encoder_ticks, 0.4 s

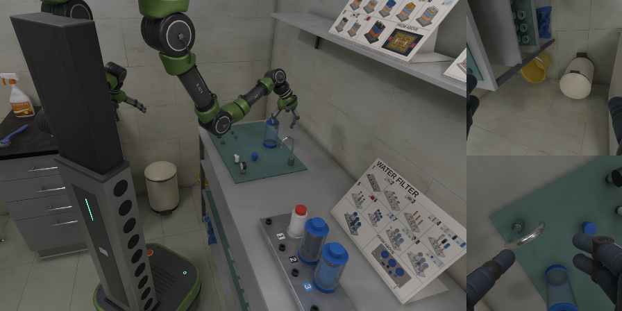R joints 20 21 92 -27 -84 -141, 581 -454 252, -2 0 -100, -45 89 1, 58, tips 0 -38 145, 12 36 147, -12 36 147. L joints 6 -32 144 -23 -109 -64, 301 255 236, 41 -17 -90, -51 78 -37, 126, tips 0 75 145, 12 -74 147, -12 -74 147. Torso joints 828. Base. Camera -602 -806 883, 74 38 -56, 48 -88 4
2273,2292,3097,1745,1093,442,58,0,-38,145,12,36,147,-12,36,147,2117,1685,3684,1787,810,1325,126,0,75,145,12,-74,147,-12,-74,147,828,0,0,2048

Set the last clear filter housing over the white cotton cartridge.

2179,2409,2912,1805,1207,374,58,0,-39,145,12,37,147,-12,36,147,2117,1684,3684,1787,811,1325,126,0,75,145,12,-74,147,-12,-74,147,828,0,0,2048
